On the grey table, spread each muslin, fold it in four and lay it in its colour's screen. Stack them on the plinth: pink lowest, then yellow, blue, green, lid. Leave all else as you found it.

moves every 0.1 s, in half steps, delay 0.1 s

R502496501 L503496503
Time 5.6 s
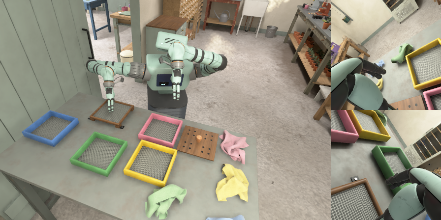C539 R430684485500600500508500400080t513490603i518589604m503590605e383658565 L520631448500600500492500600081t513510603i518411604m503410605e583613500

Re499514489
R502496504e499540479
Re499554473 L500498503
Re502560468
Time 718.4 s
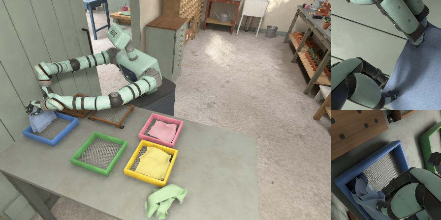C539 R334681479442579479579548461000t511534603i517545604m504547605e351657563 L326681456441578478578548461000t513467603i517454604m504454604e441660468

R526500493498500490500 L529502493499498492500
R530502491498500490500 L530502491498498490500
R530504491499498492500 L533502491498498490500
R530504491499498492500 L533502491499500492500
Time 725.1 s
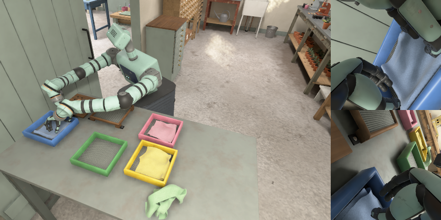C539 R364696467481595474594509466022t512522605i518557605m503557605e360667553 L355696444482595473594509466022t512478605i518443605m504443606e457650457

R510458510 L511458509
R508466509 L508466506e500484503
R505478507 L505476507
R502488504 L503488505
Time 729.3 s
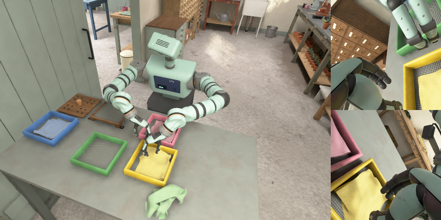C539 R484677416496598478596497472033t512517605i518563605m503563605e431661491 L497677390496598478595511529034t512484605i518437605m504437606e580639448

B503557500
B503562500
B503565500
B503567500
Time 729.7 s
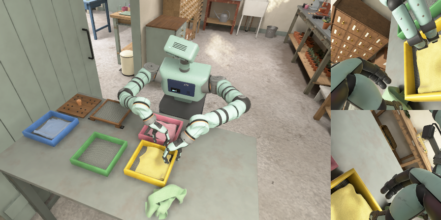C539 R507677406496598478596497472033t512517605i518563605m503563605e453661482 L521677381496598478595511529034t512484605i518437605m504437606e603638439

B503568500
B503567500
B503564501
B503560501
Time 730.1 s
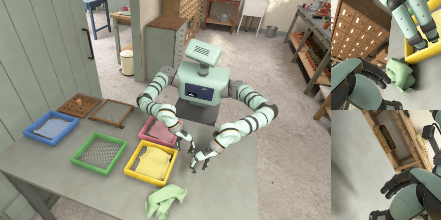C539 R539677394496598478596498472033t512517605i518563605m503563605e488661468 L553677368495598479595511529034t512484605i518437605m504437606e637638425

B503556500
B502550500
B502542500
B502533500
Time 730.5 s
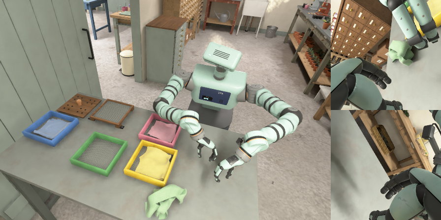C539 R560677385496598478596498472033t512517605i518563605m503563605e508661460 L574677360495598479595511529034t512484605i518437605m504437606e657638417

B501524500
B500515500
hold
R498496506
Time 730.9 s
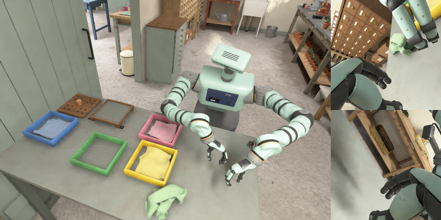C539 R566677383496598478596498472033t512517605i518563605m503563605e514661457 L580677357495598479595511529034t512484605i518437605m504437606e664638415

hold
hold
hold
hold
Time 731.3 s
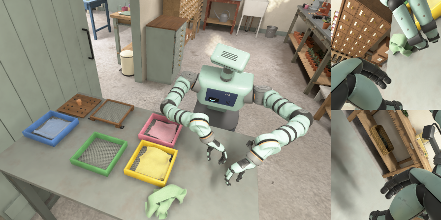C539 R566677383496598478596497472033t512517605i518563605m503563605e515661457 L579677357496598478595511529034t512484605i518437605m504437606e664638415

hold
hold
R486496504498508499500 L497498503500498500500
R472496506500518497500 L495500503
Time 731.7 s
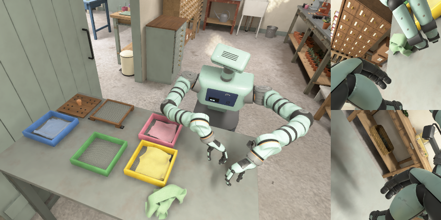C539 R565677383496597478595497470033t512517605i518563605m503563605e514661458 L580677357496598479595511530034t512484605i518437605m504437606e664638415

R458496507499526494500 L490500502500496503500
R450496508499532494500 L489500501500494503500
R444496509499534494500 L489500501500494503500
R444494509499534494500 L489500501500494503500
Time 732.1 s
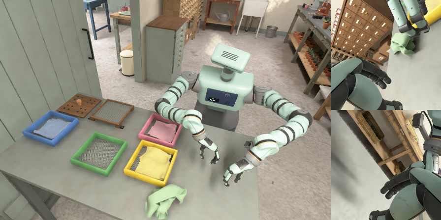C539 R556677384495598479587494452033t512517605i518563605m503563605e507663461 L578678357495598479594512533034t512484605i518437605m504437606e663639414

R444494509499536494500 L487500503500492503500
R445494507498536493500 L487500503500494503500
R445496507499534494500 L490502502503494503500
R445496507499534494500 L492502501503494503500
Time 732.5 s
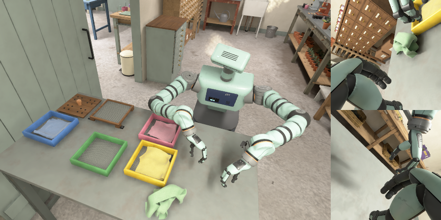C539 R542676386494598479569489428033t512517605i518563605m503563605e496663470 L575679357494598480591513538034t512484605i518437605m504437606e660639414

R445496507499536494500 L489500501500494503500
R444496506499536494500 L483502502500492503500
R438500501498534493500 L475506503500490503500
R431506496498534493500 L468508502497488503500
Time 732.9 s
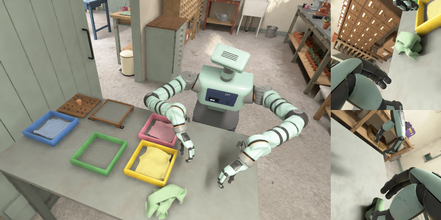C539 R529676386493598480546485412033t512517605i518563605m503563605e490663476 L570680357493598481589515544034t512484605i518437605m504437606e657639414

R431506493497534495500 L460508501497488503500
R431506493495534493500 L460508501497488503500
R431506493495536493500 L463508501499488504500
R431506493497536495500 L463510501499488504500
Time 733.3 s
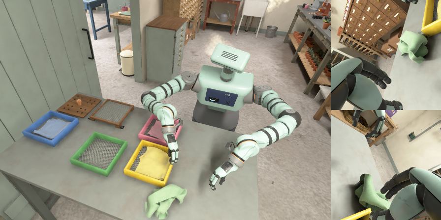C539 R515678385494598479524481405033t512517605i518563605m503563605e486664480 L563682356493598479584517551034t512484605i518437605m504437606e651639414

R431506493497534495500 L463510501497486503500
R434506493497534495500 L463508501497486503500e450504508
R447504496497528495500 L472506503497490503500
R464502497497518497500 L482502503497494503500
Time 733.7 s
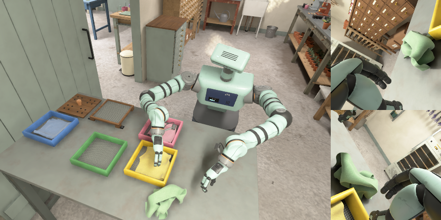C539 R499680383493598479495479402033t512517605i518563605m503563605e484665483 L553685356492597478578520559034t512484605i518437605m504437606e640639416

R484498500498510499500 L493500502
hold
hold
hold
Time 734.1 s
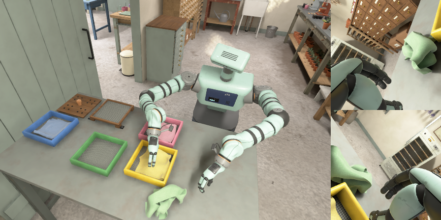C539 R496681382493597479491478403033t512517605i518563605m503563605e484665483 L552686356492597477577521560034t512484605i518437605m504437606e638639416

hold
R504498501
R508496499 L506498502
L507498501
R504496501
hold
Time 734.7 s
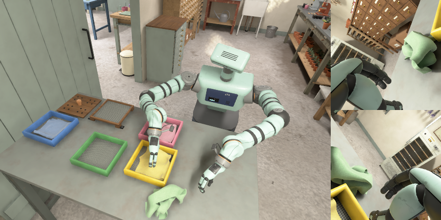C539 R497681382493597479491478403033t512517605i518563605m503563605e484665483 L552686356492597477577521560034t512484605i518437605m504437606e639639416

hold
R516496503498492506500t500502500i500499500m500498500 L513494503500502500500
R532494502496484512500t501504500m500499500 L523492503500504500500
R546494504493480515500t501508499i500496500m500498500 L534490502501506498500
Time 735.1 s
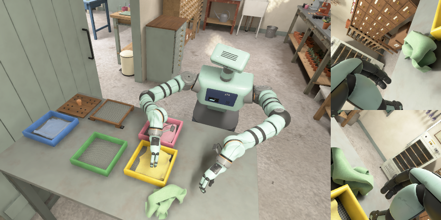C539 R499681382491597477496477403032t512517605i518562605m503562605e484665483 L554685356492597477578521559034t512484605i518437605m504437606e640639416

R556494504491474518500t500501500i500500501m500499500 L540488502500508497500
R559494504491472521500t500505499i500497500m500498500 L543488501498510499500
R559494504491472521500t500497500i500499500m500499500 L543488501500510497500
R559496504491470521500t500498500 L541488500500508497500
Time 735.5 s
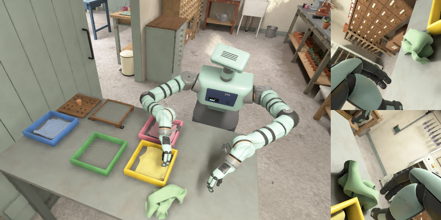C539 R512680382481593467521471407025t513522604i518560605m504560605e485667482 L563683355492597477583519553034t512484605i518437605m504437606e650639414

R557498503491470521500 L540488502500508497500
R551506498494474523500 L534492502501508498500
R543516491494478526500 L527492501500508500500
R537526486496480530500 L523496500498506499500
